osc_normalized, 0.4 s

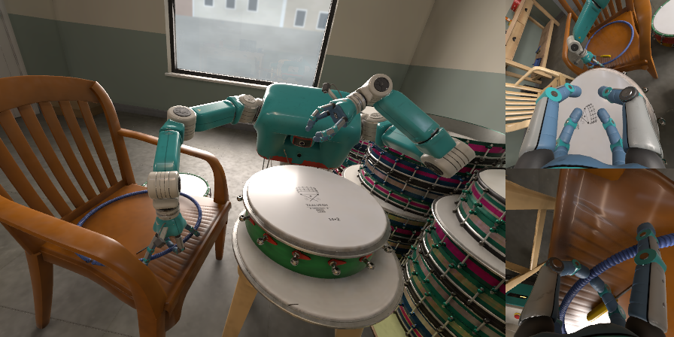R 682 -365 424, 4 7 -100, -55 -83 -8, 6, tips 0 -10 111, 84 0 118, 0 10 111, -85 0 118. L 477 -21 773, 40 -72 -57, -88 -47 -2, 37, tips 0 25 123, 25 0 123, 0 -25 123, -26 0 123. Camera 1123 -128 959, -88 -7 -46, -14 98 11

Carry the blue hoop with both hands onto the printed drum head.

[-0.017, 0.094, 0.139, 0.082, -0.048, 0.047, 1.00, 0.000, 0.000, 0.000, -0.012, 0.000, 0.006, 0.000, 0.000, 0.000, 0.031, 0.000, 0.014, 0.000, 0.000, 0.000, 0.000, 0.000, 0.000, 0.41, 0.000, 0.000, 0.000, 0.000, 0.000, 0.000, 0.000, 0.000, 0.000, 0.000, 0.000, 0.000]
